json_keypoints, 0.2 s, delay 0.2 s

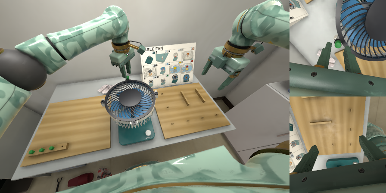R 386 -382 1072, 0 0 -100, -99 -11 0, 92. L 539 -13 1050, 0 0 -100, -75 66 0, 28. Base. Camera 139 -17 1366, 59 -13 -79, -22 -98 0
{"right": {"points": [385.6, -381.6, 1191.7, 441.5, -375.5, 1071.8, 330.2, -388.3, 1071.5]}, "left": {"points": [539.6, -12.9, 1169.6, 521.3, 2.4, 1049.5, 557.6, -29.4, 1049.6]}, "base": [0.0, 0.0, 0.000]}

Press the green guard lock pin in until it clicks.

{"right": {"points": [385.8, -381.4, 1191.7, 441.5, -375.3, 1071.7, 330.3, -388.2, 1071.6]}, "left": {"points": [539.3, -12.8, 1169.0, 531.5, -6.8, 1049.0, 546.7, -20.1, 1049.0]}, "base": [0.0, -0.1, 0.000]}
